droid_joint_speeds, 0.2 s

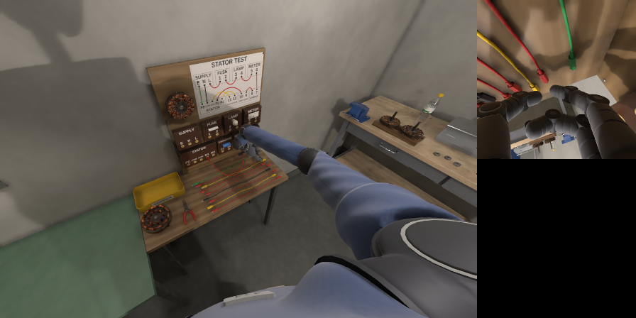R joints 52 28 -59 56 -67 -77 106, 947 -477 54, 22 -67 -71, 94 -4 33, 1, tips 0 -37 170, 15 -2 168, -15 -25 119. Torso joints 933. Base. Head -20 45. Camera 135 -34 930, 66 -23 -72, -34 -94 0

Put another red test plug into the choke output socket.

[-0.02, -0.02, -0.07, -0.03, 0.11, 0.03, -0.03, 1.00, 0.000, 0.000, 0.000, 0.000, 0.000, 0.000, 0.000, 0.000, 0.000, -0.001, 0.000, 0.000, 0.00, 0.00, 0.00]
